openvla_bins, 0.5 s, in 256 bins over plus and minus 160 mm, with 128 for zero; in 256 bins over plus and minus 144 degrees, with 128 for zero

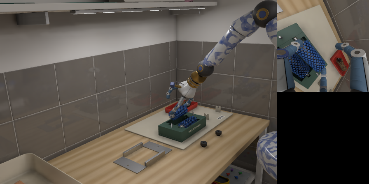R 182 58 1346, -45 64 62, 28 -56 78, 104, tips 0 -67 146, 41 23 147, -55 35 146. Base. Camera 586, -4 -96 -28

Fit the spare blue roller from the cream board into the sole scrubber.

128 134 129 128 128 128 152 129 121 128 136 133 129 118 132 129 128 128 128
